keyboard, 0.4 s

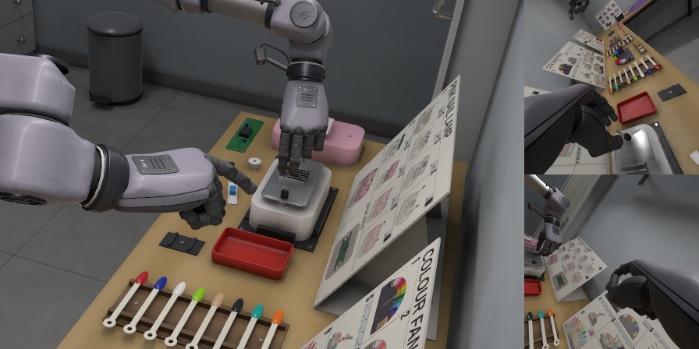R -17 467 634, 44 88 21, 79 -48 38, 0, tips 32 78 95, 26 110 122, 5 41 64, -11 37 59, -27 36 54. L 103 615 1031, 0 100 0, 4 0 100, 24, tips 15 -27 124, 22 -66 125, 5 -66 125, -11 -40 66, -27 -38 60. Base. Camera 759, 5 53 85, 100 -10 0

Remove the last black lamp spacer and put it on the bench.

L> d1 f32
